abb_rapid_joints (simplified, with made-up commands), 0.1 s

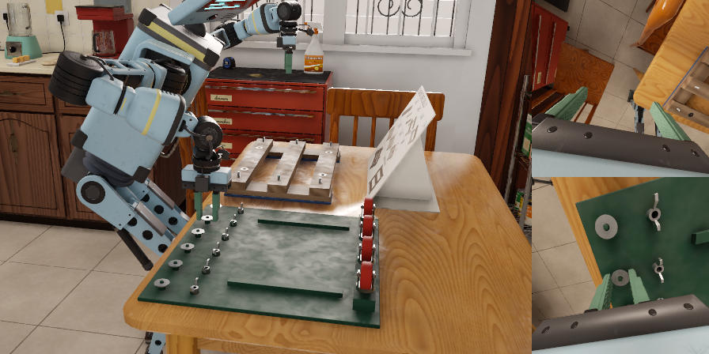R joints 100 123 -94 136 82 -66 -64, 205 -510 789, 0 0 -100, 98 -20 0, 29. L joints 140 69 -84 109 104 -109 43, 449 377 1019, 1 0 -100, 0 -100 0, 110. Torso joints 339. Base. Camera 311 -1791 1338, 3 94 -33, 100 -2 2
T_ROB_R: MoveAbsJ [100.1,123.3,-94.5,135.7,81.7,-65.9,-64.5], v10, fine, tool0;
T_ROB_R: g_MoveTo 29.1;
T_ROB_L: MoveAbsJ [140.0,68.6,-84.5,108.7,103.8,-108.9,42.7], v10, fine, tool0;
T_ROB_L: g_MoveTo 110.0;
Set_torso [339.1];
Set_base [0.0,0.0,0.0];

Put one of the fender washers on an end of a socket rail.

T_ROB_R: MoveAbsJ [100.1,123.5,-93.9,135.9,82.2,-66.4,-64.7], v30, fine, tool0;
T_ROB_R: g_MoveTo 22.6;
